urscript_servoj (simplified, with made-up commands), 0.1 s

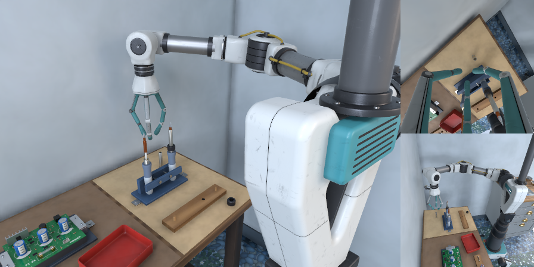R joints 99 21 -89 67 -88 94 14, 641 -33 155, 0 -1 -100, -85 -53 0, 31, tips 0 -22 200, 19 11 199, -19 11 200. Torso joints 294. Base. Camera -129 336 564, 72 -54 -44, -60 -80 1
servoj([1.7192, 0.3621, -1.5561, 1.1657, -1.5383, 1.6335, 0.2496])
rq_move(210)
set_thumb([0.000, -0.022, 0.200])
set_index([0.019, 0.011, 0.199])
set_middle([-0.019, 0.011, 0.200])
set_torso([0.294])
set_base([0.000, 0.000, 0.0000])

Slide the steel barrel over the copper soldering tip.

servoj([1.6632, 0.4194, -1.5747, 1.1760, -1.5711, 1.5769, 0.0357])
